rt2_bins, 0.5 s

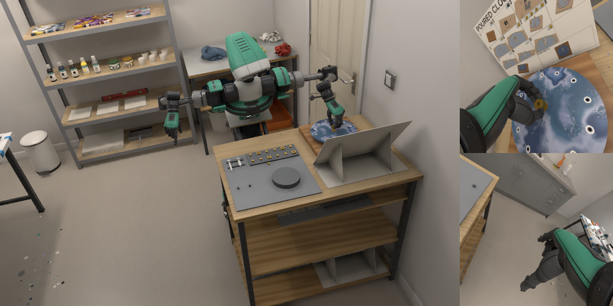R 400 -475 177, -1 0 -100, 94 -35 0, 70, tips 15 -12 123, 16 102 125, 6 44 74, -10 40 66, -22 39 60. L 486 372 97, -1 -1 -100, -94 -34 1, 20, tips 14 -29 124, 24 -63 125, 6 -65 125, -10 -43 56, -22 -41 51. Base. Camera 2097 -416 1246, -80 10 -59, 21 97 -12

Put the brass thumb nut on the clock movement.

0 128 128 128 128 128 128 70 128 128 128 128 128 128 128 128 128 128 128 128 128 128 128 127 128 122 128 128 128 243 128 128 128 128 128 128 128 128 128 128 128 128 128 128 128 128 128 128
